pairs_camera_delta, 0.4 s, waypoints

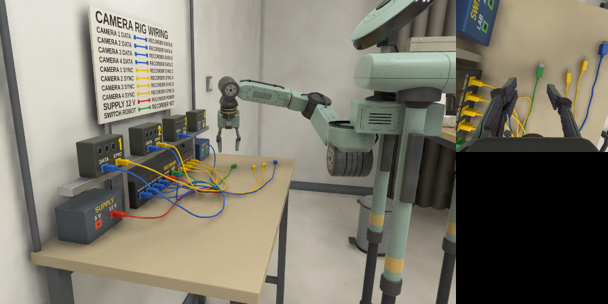R 2 -23 1303, 0 87 49, 100 0 0, 56. Base. Camera 381, 0 -97 -23

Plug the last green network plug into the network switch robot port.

position x=+19 y=+36 z=+30 rotation rx=+0.2 ry=+14.6 rz=+3.5 | base forward=+0 left=+0 turn_left=+0.0
